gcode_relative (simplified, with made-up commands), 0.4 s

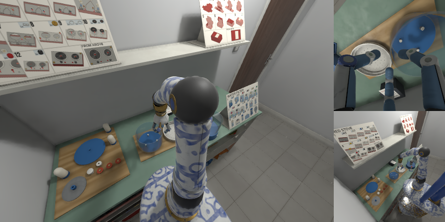R 405 -81 1046, 0 -1 -100, 91 42 0, 40, tips 0 -28 146, 24 14 146, -24 14 147. Base. Camera 11 110 1623, 63 -36 -69, -50 -87 0

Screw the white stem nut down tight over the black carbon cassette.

G91 G1 X16.1 Y93.5 Z-6.4 A-0.1 B-0.2 C1.0 S39.8
